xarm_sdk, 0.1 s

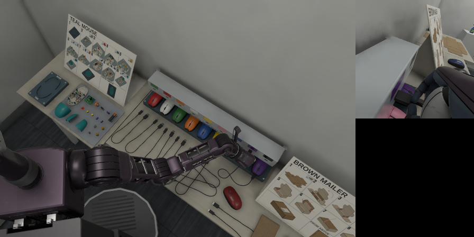R 149 -691 133, 27 -30 -91, -74 -68 0, 0, tips 14 27 91, 16 42 90, 5 38 52, -9 36 47, -18 35 42. Base. Camera -182 -317 1293, 43 -8 -90, -15 -99 2
arm.set_servo_cartesian([148.7, -691.4, 132.7, 179.8, -24.1, -47.5])
arm.set_gripper_position(0)
arm.move_thumb(14.5, 27.4, 90.6)
arm.move_index(16.2, 42.2, 90.4)
arm.move_middle(5.5, 37.6, 52.4)
arm.move_ring(-8.6, 35.7, 46.6)
arm.move_little(-18.1, 34.9, 42.4)
base.move(0.0, 0.0, 0.0)

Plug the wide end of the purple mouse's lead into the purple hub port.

arm.set_servo_cartesian([150.1, -694.2, 131.7, 180.0, -24.1, -47.3])
arm.move_thumb(15.3, 35.1, 86.7)
arm.move_index(17.6, 37.1, 87.6)
arm.move_middle(5.5, 37.1, 53.4)
arm.move_ring(-8.6, 36.2, 47.6)
arm.move_little(-17.8, 34.9, 42.3)
base.move(-0.1, 0.2, 0.0)
